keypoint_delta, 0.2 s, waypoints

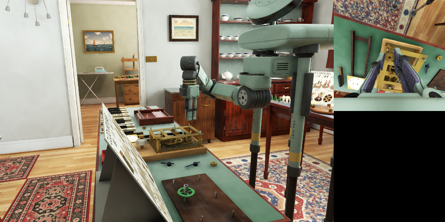R 102 273 1125, 0 100 0, 51 -1 -86, 23. Base. Camera 415, 0 22 98, 100 2 0

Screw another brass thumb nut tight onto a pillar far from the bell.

R499510506505500487495500512 B500500500
